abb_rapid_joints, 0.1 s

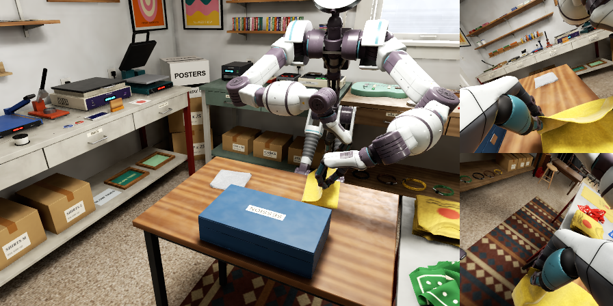R joints 89 20 -78 98 78 -77 -21, 600 127 891, -1 -26 -96, -10 96 -26, 0, tips 20 49 154, 28 64 155, 6 62 155. L joints 86 36 -63 63 117 -69 -62, 824 152 894, -15 -29 -95, -24 94 -25, 0, tips 22 -52 154, 33 -66 156, 6 -60 154. Torso joints 475. Base. Camera 1824 294 1456, -80 -42 -42, -45 89 -2
T_ROB_R: MoveAbsJ [89.5,19.7,-77.8,98.0,77.8,-76.7,-20.8], vmax, fine, tool0;
T_ROB_R: g_MoveTo 0.0;
T_ROB_R: Set_thumb [20.2,49.0,153.8];
T_ROB_R: Set_index [28.1,64.2,155.3];
T_ROB_R: Set_middle [5.9,61.9,155.1];
T_ROB_L: MoveAbsJ [85.5,35.7,-63.4,62.8,116.8,-69.5,-61.7], vmax, fine, tool0;
T_ROB_L: g_MoveTo 0.0;
T_ROB_L: Set_thumb [22.4,-51.8,154.2];
T_ROB_L: Set_index [32.9,-66.3,156.1];
T_ROB_L: Set_middle [6.0,-59.9,153.6];
Set_torso [475.1];
Set_base [0.0,0.0,0.0];

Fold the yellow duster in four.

T_ROB_R: MoveAbsJ [89.4,17.4,-79.5,96.2,75.9,-77.5,-20.2], vmax, fine, tool0;
T_ROB_R: Set_thumb [23.9,75.8,143.4];
T_ROB_R: Set_index [28.2,44.9,147.3];
T_ROB_R: Set_middle [6.8,52.3,149.9];
T_ROB_L: MoveAbsJ [82.6,36.2,-61.0,61.3,118.9,-69.2,-66.2], vmax, fine, tool0;
T_ROB_L: Set_thumb [24.4,-79.2,143.2];
T_ROB_L: Set_index [28.9,-45.8,147.8];
T_ROB_L: Set_middle [6.5,-54.6,150.7];
Set_base [0.1,0.0,0.0];
